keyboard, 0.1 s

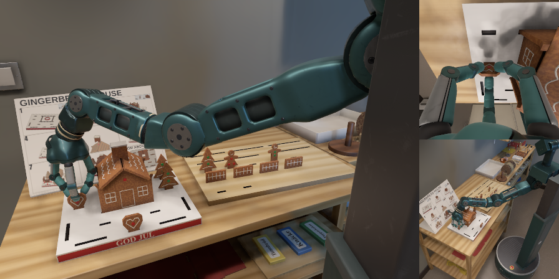R -352 381 635, 0 100 -5, 99 -1 -15, 22, tips 0 -19 153, 17 10 152, -17 10 153. Base. Camera 448, -1 36 93, 100 2 0

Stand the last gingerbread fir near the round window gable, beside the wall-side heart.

> d2 r21 w3 x1
